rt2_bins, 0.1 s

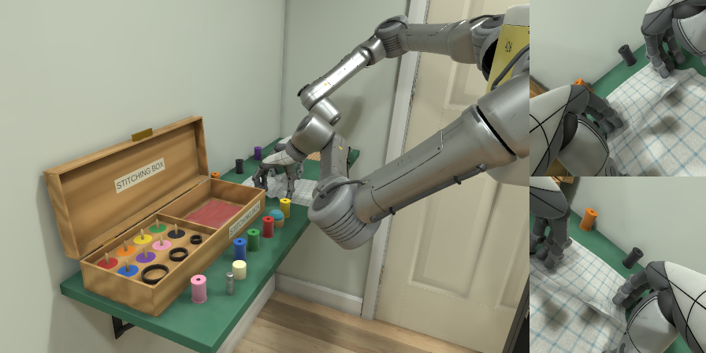R 598 -316 16, 1 3 -100, 100 0 1, 66, tips 12 10 134, 24 89 136, 6 95 135, -12 87 132. L 587 -179 16, 0 -3 -100, -98 17 -1, 66, tips 12 -8 134, 24 -90 136, 6 -92 135, -11 -87 132. Base. Camera 296 808 498, 29 -87 -39, -95 -32 3

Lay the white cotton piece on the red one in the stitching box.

0 128 128 128 128 128 128 103 128 128 128 128 128 128 128 128 128 128 128 128 128 128 128 128 128 128 99 128 128 128 128 128 128 128 128 128 127 129 128 128 128 128
